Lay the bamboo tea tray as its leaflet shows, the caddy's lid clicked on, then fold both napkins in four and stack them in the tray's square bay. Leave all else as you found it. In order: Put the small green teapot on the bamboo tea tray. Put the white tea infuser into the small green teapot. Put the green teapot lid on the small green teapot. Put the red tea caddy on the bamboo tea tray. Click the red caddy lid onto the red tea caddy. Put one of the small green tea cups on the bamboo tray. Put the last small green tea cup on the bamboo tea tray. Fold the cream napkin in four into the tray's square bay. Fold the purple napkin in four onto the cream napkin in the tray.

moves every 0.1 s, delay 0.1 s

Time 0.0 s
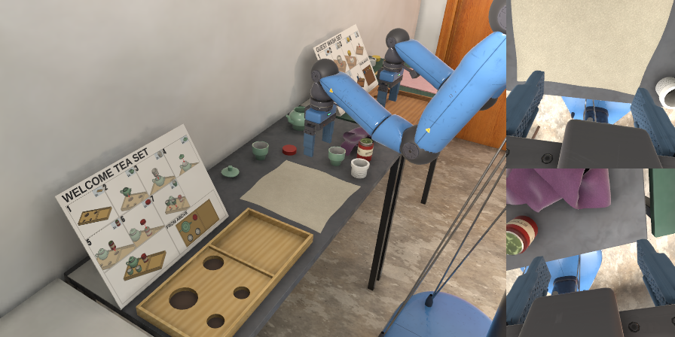C533 R618678633500600500561500580094e670643578 L547676551500600500561500579094e600641496

hold
R503501500501500501500 L499500503501500501500
R508503502503500503500 L497501508502500502500
R518505503 L496502515501502501500
R531508502500500500500 L494503522499505499492
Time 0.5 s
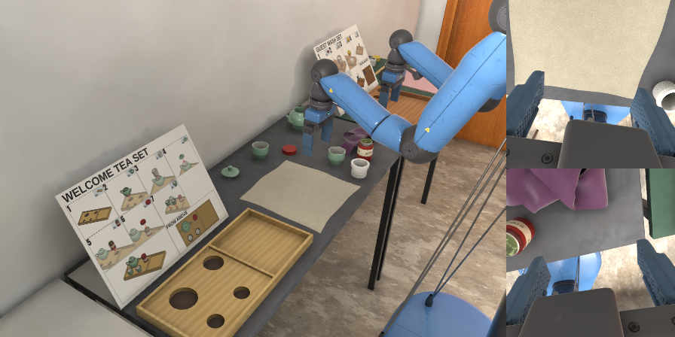C533 R624680634497600502561500580094e674645575 L546676556499600501563500578087e599640498

R539508503 L493504525498510499500
R542506504500500499500 L493504526499514499500
R539503503 L493503526500516500500
R531500501 L492503525501517500500
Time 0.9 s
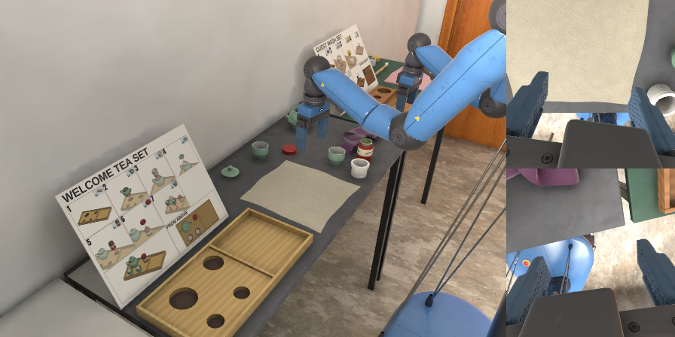C533 R641682635498600502561500580094e682647569 L542678568500600500578500563086e594635507

R523498500501500500500 L493504524501517500500
R517498500502500500500 L493504525500516500500
R510499500 L493504525500516500500
L493505525501517500500
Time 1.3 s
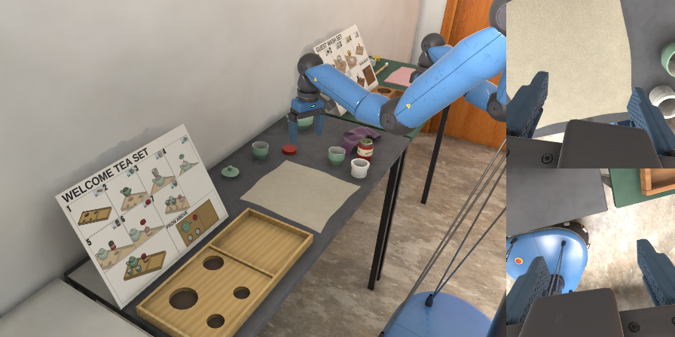C533 R647681635497600504560498580094e685647566 L539680579501600500591500541086e589629515

R501500501 L494505524501515501500
L495503521500512501500
L496503516500508500500
L497502513501504500500
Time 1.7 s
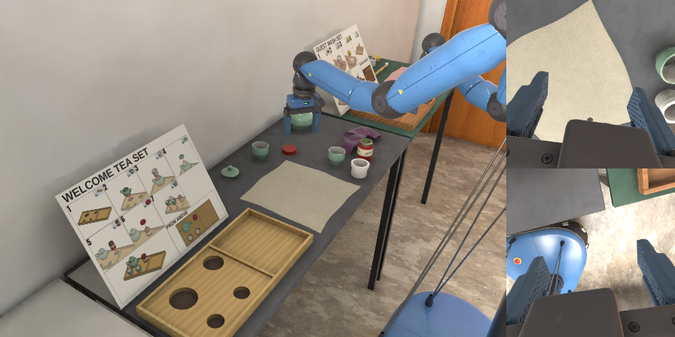C533 R647682635498600504561498580094e685647566 L537683587500600500597500525086e585621523

L498501509
hold
hold
hold
B502500498
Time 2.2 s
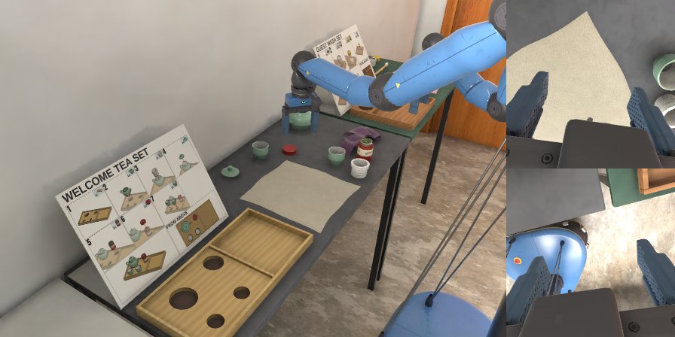C533 R647682635498600504561498580094e685647566 L537683589500600500597500525086e584619525

B505500493
B511501487
B516502481
B521502475
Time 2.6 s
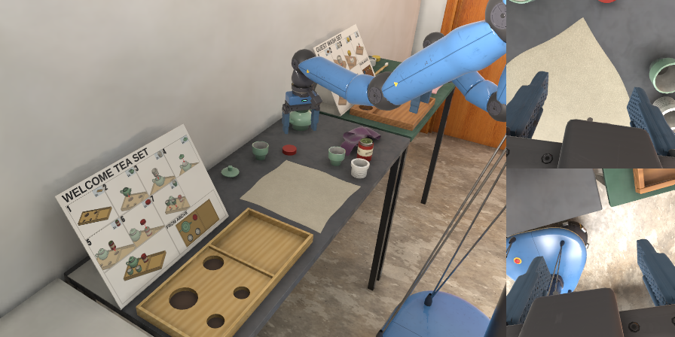C533 R649681638498600504563498577094e683647568 L537682596500600501598500521086e582620530

R498501501 B525501470
B528501466
B530502463
B532502461
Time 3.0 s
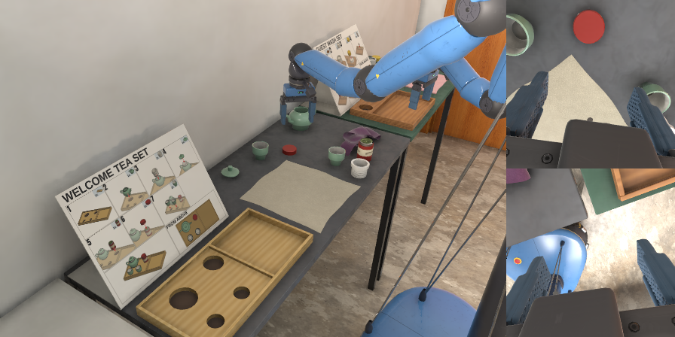C533 R653682647498600504571498570094e680647573 L537683617500600500599500511086e575620546

B533502460
B533502460
B532502461
B531502463
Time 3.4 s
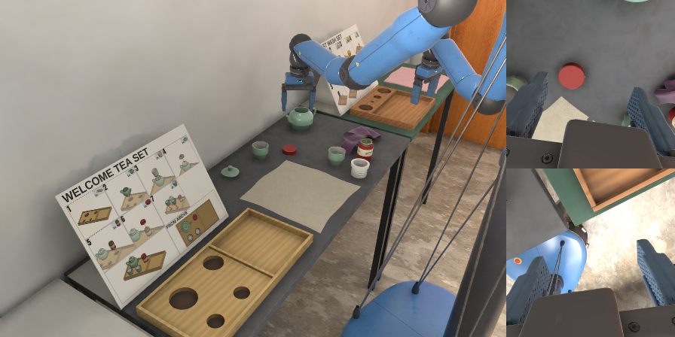C533 R658682655499600504578498562094e677647580 L540683638500600500600500500086e569620567

B528501467
B524501471
B519501476
B514502482
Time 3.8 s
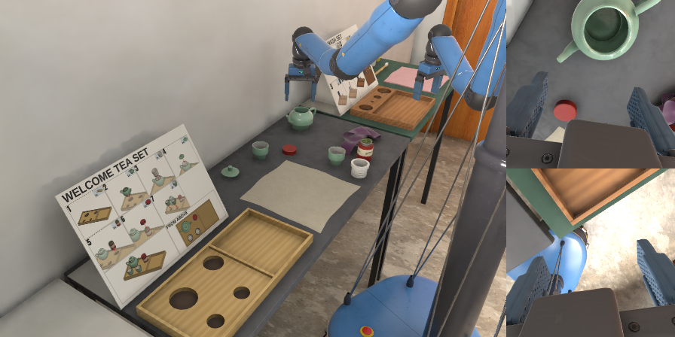C533 R663682663499600504584498554094e675647586 L544683658500600500600500491086e567620582

B509501488
B505500494
hold
hold
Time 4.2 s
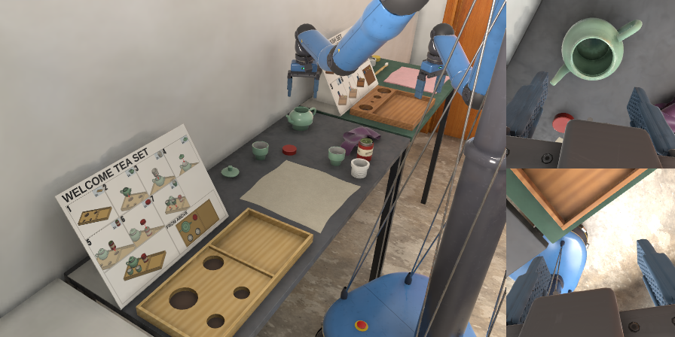C533 R665682665499600504586498552094e675647587 L546683663500600500599500488086e566620586

hold
hold
hold
R500501500 L500502500
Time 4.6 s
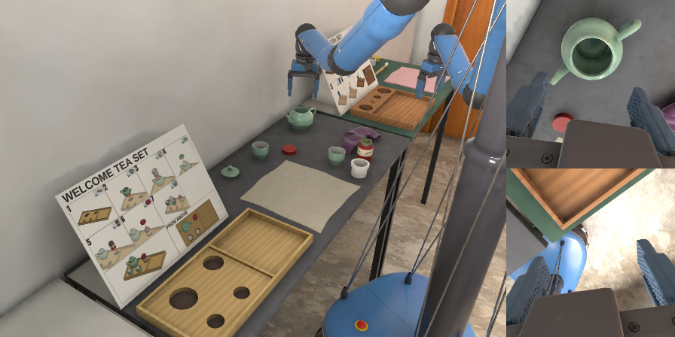C533 R666682665499600504586498552094e675647587 L546683663500600500599500488086e566620586

R500507500e500507500 L500507500e500507500
R500515500e500516500 L500514500e500516500
R500519500e500521500 L500518500e500521500
R500517500e500519500 L500517500e500519500
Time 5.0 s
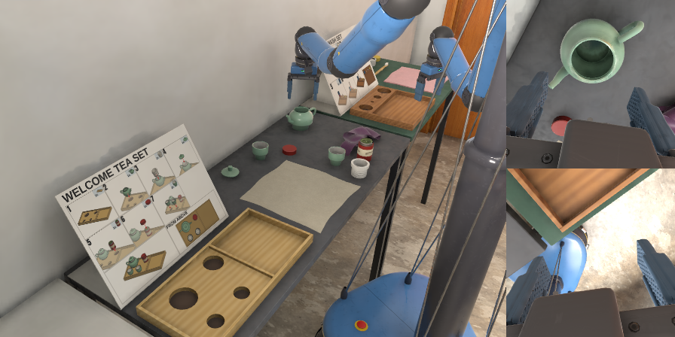C533 R666688665499600504586498552094e675653587 L546688663500600500599500488086e566625586

R500511500e500512500 L500511500e500512500
hold
hold
hold
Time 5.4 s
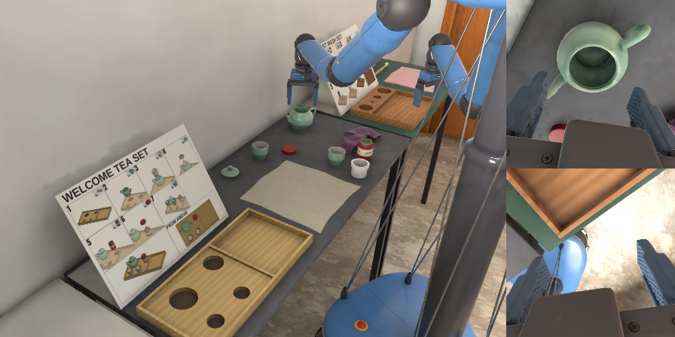C533 R665690665499600504586498552094e675656587 L546691663500600500599500488086e566628586

hold
hold
L500504502
L501509504
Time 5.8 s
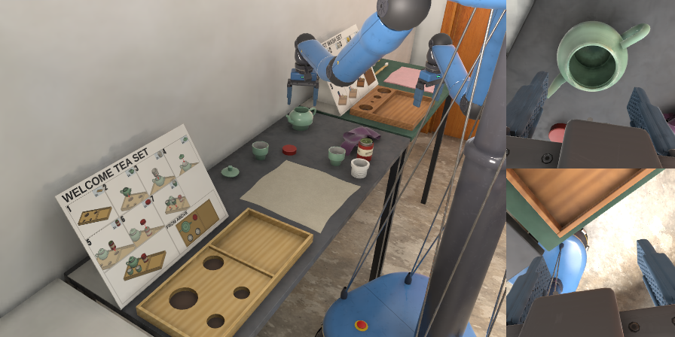C533 R666690665499600504586498552094e675656587 L546691663500600500599500488086e566628586

L501513506
L501517507
L501515504
L500510501500499500500
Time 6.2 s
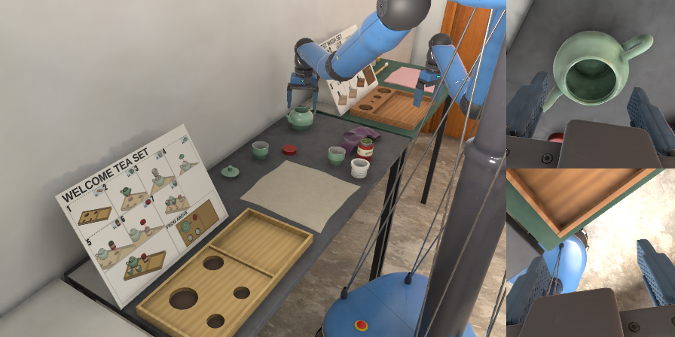C533 R666690665499600504586498552094e675656587 L547699666500600500599500488086e566624590

L500505500
hold
hold
L500500500500500500465
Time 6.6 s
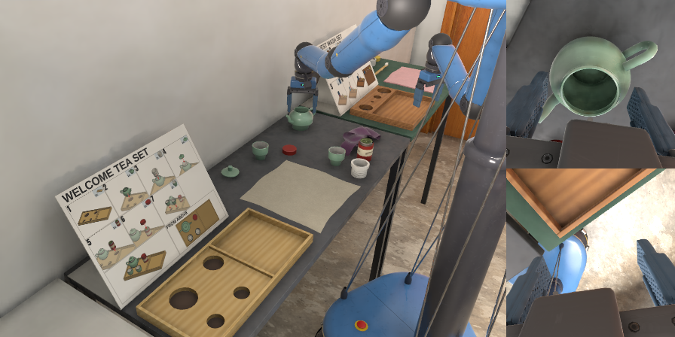C533 R666690665499600504586498552094e675656587 L547700666500600500599500489086e566623590

hold
hold
hold
hold
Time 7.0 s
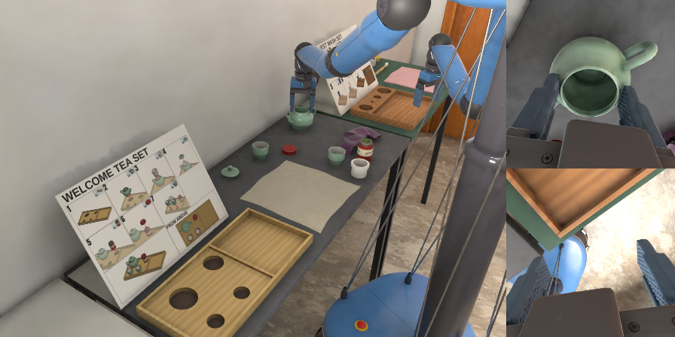C533 R666690665499600504586498552094e675656587 L547700666500600500599500489061e566623591

hold
hold
hold
L499494499
L498487497
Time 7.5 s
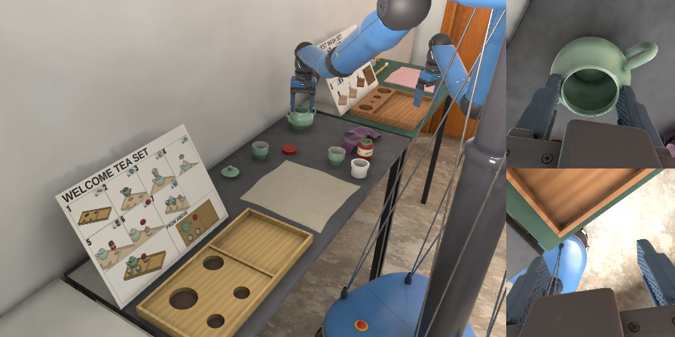C533 R666690665499600504586498552094e675656587 L547700666500600500599500488061e566623590

L495480487500497500500
L491477473500494500500
L488481463500489500500
L487485460500484500500
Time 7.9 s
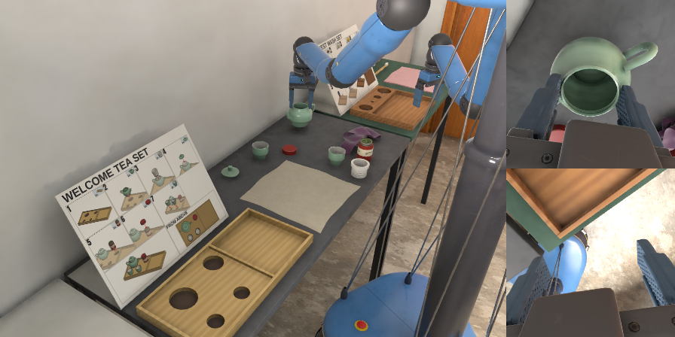C533 R666690665499600504586498552094e675656587 L543691656500600500600500498061e566634579

L486489459500481500500
L486491459499481500500
L487493458499481500500
L486494457500481500500
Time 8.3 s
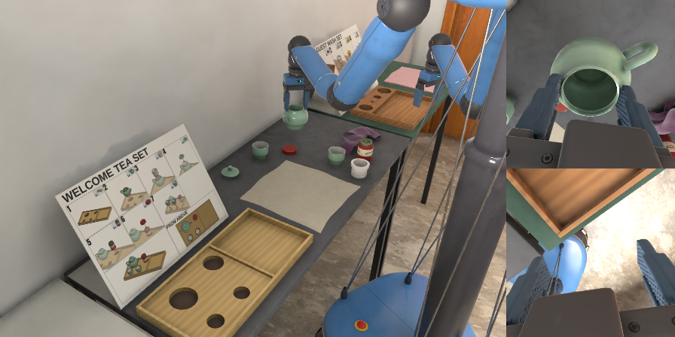C533 R665690665499600504586498552094e675656587 L537687640500600500597500523061e566644565

L486495457501481501500
L486496458502481501500
L486498458503481502500
L486499458504481502500
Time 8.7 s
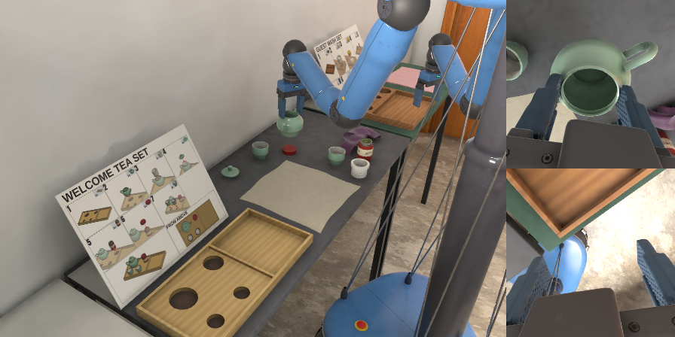C533 R666690665499600504586498552094e675656587 L531685621499600503587500550061e568651550

L486500458503481502500
L486501458502481501500
L487501458502481500500
L487501458501481500500
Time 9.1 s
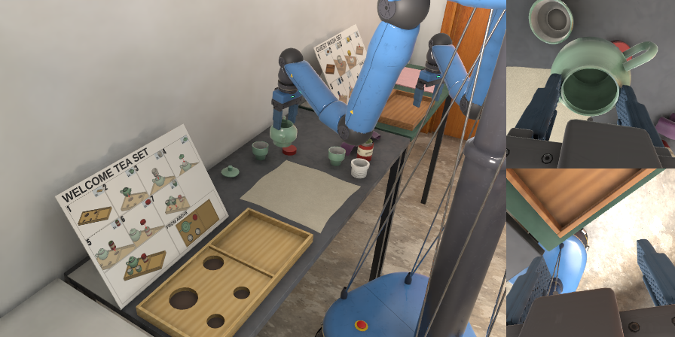C533 R666690665499600504586498552094e675656587 L524685603495600507569498573061e572655536

L486502458500482500500
L486502457500482500500
L487502457500481500500
L487502457499481500500
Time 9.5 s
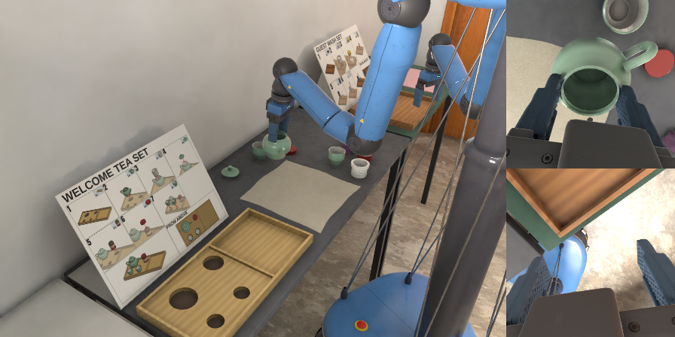C533 R665690665499600504586498552094e675656587 L517687581493600507542497591061e577656528

L487502458499482500500
L486502458500482500500
L486501457500481499500
L486501457499481499500
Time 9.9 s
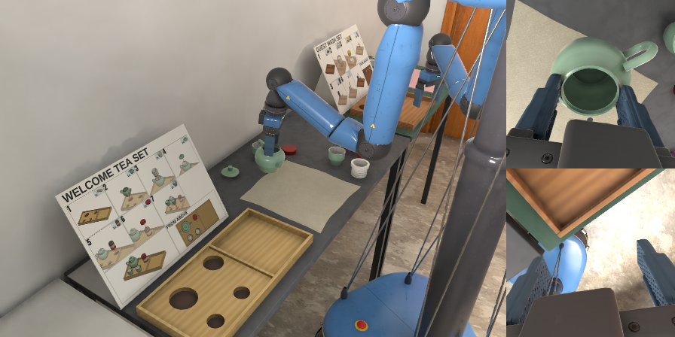C533 R666690665499600504586498552094e675656587 L511688562493600505514496599061e581656524

L486501458499482500500
L486500458500482500500
L485499457500481500500
L485499457499481500500
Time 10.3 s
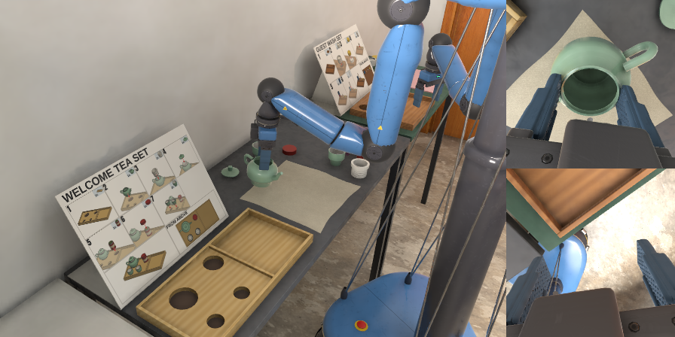C533 R666690665499600504586498552094e675656587 L504688544493600503485496599061e581656523

L484498458499481501500
L484498458500481501500
L484498458500482501500
L484497458500482500500
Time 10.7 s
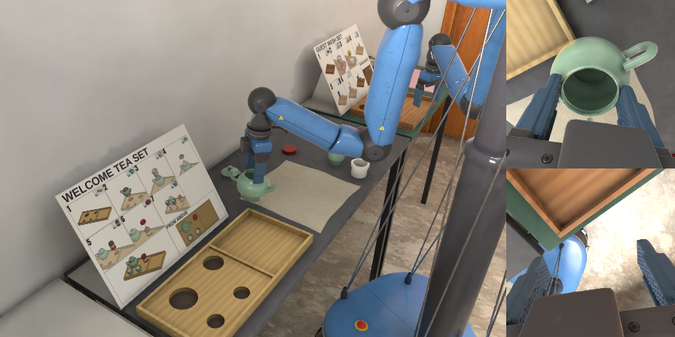C533 R665690665499600504586498552094e675656587 L498688527492600501461496592061e578656522

L483497458500481500500
L483497458500481500500
L484497458500482500500
L484496458500482500500
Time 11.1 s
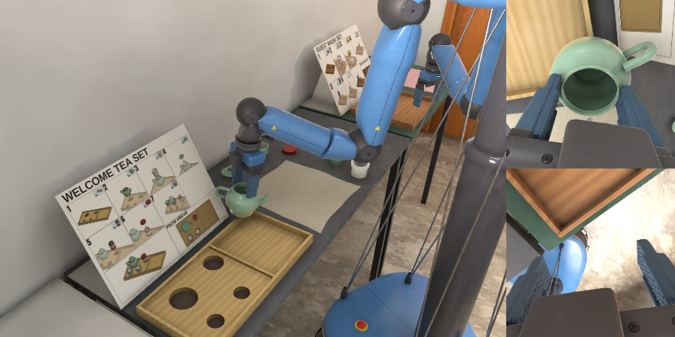C533 R665690665499600504586498552094e675656587 L490687506492600499434495575061e569655520

L483497458500481499500
L483497458501481498500
L483497459501482497500
L483497459501482497500
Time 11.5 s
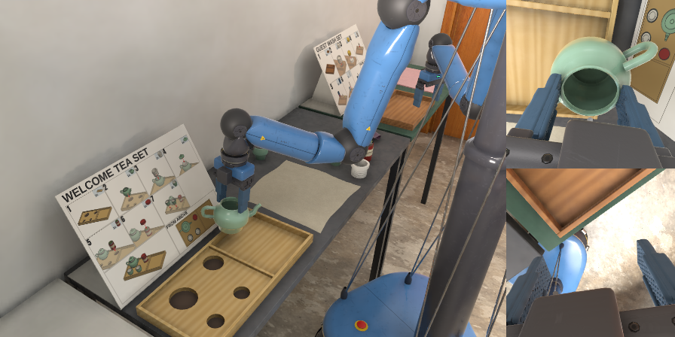C533 R666690665499600504586498552094e675656587 L483686490495600499417496555061e557652513

L483498459501481497500
L483499460501481497500
L483499460501482498500
L482500460500482500500
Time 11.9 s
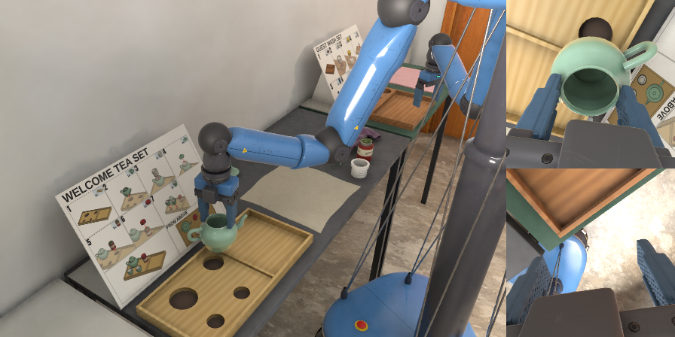C533 R665690665499600504586498552094e675656587 L475686472500600500404500529061e544645503

L482501460499481501500
L482502460499481500500
L482503462500483500500
L482504464500484501500
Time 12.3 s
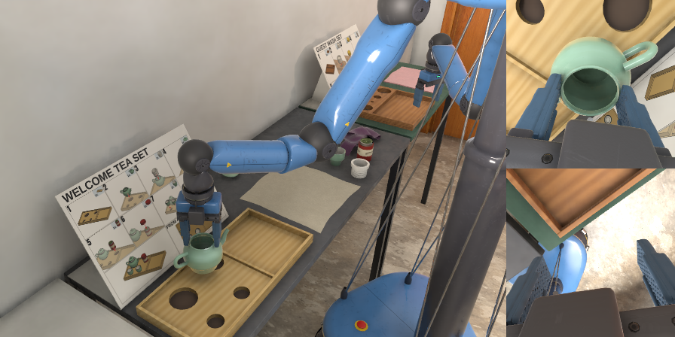C533 R665690665499600504586498552094e675656587 L467687454501600500400501501061e534636493

L484504469499486501500
L487504476499489501500
L491506483500494501500
L494507490500498500500
